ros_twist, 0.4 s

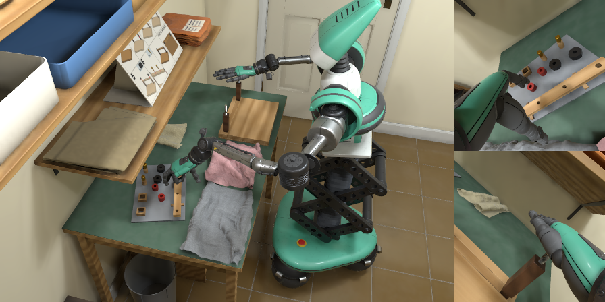R 531 -231 107, 46 17 -87, 82 30 49, 29, tips 56 104 75, 26 142 99, 4 153 102, -17 144 98, -39 121 88. L 573 407 92, 0 1 -100, -95 -30 0, 96, tips 15 12 123, 23 -106 124, 7 -106 126, -10 -40 66, -21 -39 60. Base. Camera 133 1469 1286, 18 -72 -67, -97 -25 0

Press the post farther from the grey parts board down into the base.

right_twist: {linear: {x: 0.000, y: 0.001, z: -0.013}, angular: {x: 0.00, y: 0.00, z: 0.00}}
right_gripper: {position: 0.029}
right_thumb: {thumb_x: 0.000, thumb_y: 0.000, thumb_z: 0.000}
right_index: {index_x: 0.000, index_y: 0.000, index_z: 0.000}
right_middle: {middle_x: 0.000, middle_y: 0.000, middle_z: 0.000}
right_ring: {ring_x: 0.000, ring_y: 0.000, ring_z: 0.000}
right_little: {little_x: 0.000, little_y: 0.000, little_z: 0.000}
left_twist: {linear: {x: 0.000, y: 0.000, z: 0.000}, angular: {x: 0.00, y: 0.00, z: 0.00}}
left_gripper: {position: 0.096}
left_thumb: {thumb_x: 0.000, thumb_y: 0.000, thumb_z: 0.000}
left_index: {index_x: 0.000, index_y: 0.000, index_z: 0.000}
left_middle: {middle_x: 0.000, middle_y: 0.000, middle_z: 0.000}
left_ring: {ring_x: 0.000, ring_y: 0.000, ring_z: 0.000}
left_little: {little_x: 0.000, little_y: 0.000, little_z: 0.000}
cmd_vel: {linear: {x: 0.000, y: 0.000}, angular: {z: 0.000}}
